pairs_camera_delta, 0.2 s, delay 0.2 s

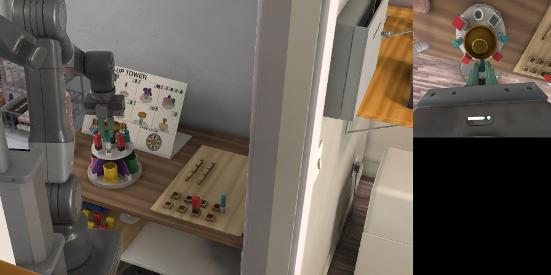R -296 -14 1744, -1 84 55, 100 5 -5, 13. Base. Camera 1126, 1 -84 -55

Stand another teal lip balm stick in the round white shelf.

position x=-1 y=+13 z=+8 grip=-3
